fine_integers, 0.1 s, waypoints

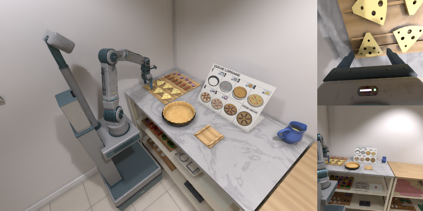R 467 173 40, 0 0 -100, -6 -100 0, 99. Base. Camera -109 -882 820, 40 64 -65, 80 -60 -10
46733,17294,3955,-31353,1003,63,9855,0,0,0

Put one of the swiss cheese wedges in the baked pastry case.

46772,17279,2873,-31295,946,-5,9784,-18,2,1
